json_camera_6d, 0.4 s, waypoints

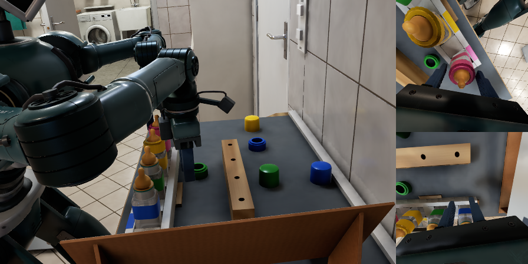R -20 75 715, 8 92 39, 17 37 -91, 33. L -108 -8 996, 8 92 39, -66 -25 71, 68. Base. Camera 509, -8 -92 -39
{"right": {"position": [-0.020, 0.075, 0.715], "rotation": [0.981, -0.140, 0.131, 0.175, 0.375, -0.910], "gripper": 0.033}, "left": {"position": [-0.108, -0.008, 0.996], "rotation": [-0.751, 0.315, -0.581, -0.655, -0.246, 0.714], "gripper": 0.068}, "base": [0.000, 0.000, 0.000]}

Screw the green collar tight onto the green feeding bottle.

{"right": {"position": [-0.020, 0.075, 0.716], "rotation": [0.981, -0.140, 0.131, 0.175, 0.375, -0.910], "gripper": 0.033}, "left": {"position": [-0.110, -0.032, 0.986], "rotation": [-0.690, 0.336, -0.642, -0.719, -0.217, 0.660], "gripper": 0.068}, "base": [0.000, 0.000, 0.000]}
